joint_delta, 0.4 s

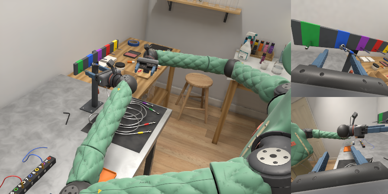R joints 70 54 -70 97 -13 71 -85, 736 -175 1056, -37 93 0, 93 37 0, 70. L joints 66 32 -66 113 -4 -69 -109, 891 16 1073, 99 -14 -8, -14 -99 2, 70. Torso joints 588. Camera 176 823 1611, 40 -75 -52, -84 -53 12

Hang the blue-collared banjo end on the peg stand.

L486521500567494456503500
